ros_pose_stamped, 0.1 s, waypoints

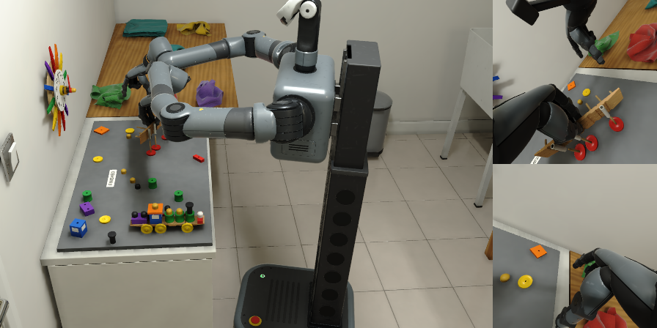R 681 -317 135, 0 -1 -100, 98 -19 0, 62, tips 17 -7 123, 28 99 125, 6 44 75, -13 40 67. L 571 -158 118, 0 -1 -100, -97 25 0, 1, tips 17 -37 123, 24 -54 124, 6 -54 124, -13 -52 121. Base. Camera 28 1480 1073, 10 -83 -55, -99 -14 3
right_pose: {position: {x: 0.6810, y: -0.3172, z: 0.1350}, orientation: {x: 0.771, y: 0.637, z: -0.005, w: 0.003}}
right_gripper: {position: 0.0619}
right_thumb: {thumb_x: 0.0166, thumb_y: -0.0068, thumb_z: 0.1231}
right_index: {index_x: 0.0284, index_y: 0.0995, index_z: 0.1247}
right_middle: {middle_x: 0.0056, middle_y: 0.0437, middle_z: 0.0754}
right_ring: {ring_x: -0.0131, ring_y: 0.0400, ring_z: 0.0668}
left_pose: {position: {x: 0.5712, y: -0.1585, z: 0.1176}, orientation: {x: 0.611, y: -0.791, z: 0.005, w: 0.003}}
left_gripper: {position: 0.0010}
left_thumb: {thumb_x: 0.0166, thumb_y: -0.0368, thumb_z: 0.1231}
left_index: {index_x: 0.0242, index_y: -0.0544, index_z: 0.1244}
left_middle: {middle_x: 0.0056, middle_y: -0.0541, middle_z: 0.1242}
left_ring: {ring_x: -0.0131, ring_y: -0.0524, ring_z: 0.1206}
base: {forward: 0.0000, left: 0.0000, turn_left: 0.000}

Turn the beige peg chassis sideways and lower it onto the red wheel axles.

right_pose: {position: {x: 0.6804, y: -0.3166, z: 0.1353}, orientation: {x: 0.773, y: 0.634, z: -0.002, w: 0.000}}
right_gripper: {position: 0.0360}
right_thumb: {thumb_x: 0.0166, thumb_y: 0.0122, thumb_z: 0.1111}
right_index: {index_x: 0.0269, index_y: 0.0808, index_z: 0.1132}
right_middle: {middle_x: 0.0056, middle_y: 0.0432, middle_z: 0.0753}
right_ring: {ring_x: -0.0127, ring_y: 0.0399, ring_z: 0.0674}
left_pose: {position: {x: 0.5716, y: -0.1585, z: 0.1170}, orientation: {x: 0.607, y: -0.794, z: 0.013, w: 0.010}}
left_gripper: {position: 0.0000}
left_thumb: {thumb_x: 0.0173, thumb_y: -0.0518, thumb_z: 0.1179}
left_index: {index_x: 0.0231, index_y: -0.0451, index_z: 0.1205}
left_middle: {middle_x: 0.0056, middle_y: -0.0497, middle_z: 0.1220}
left_ring: {ring_x: -0.0121, ring_y: -0.0475, ring_z: 0.1191}
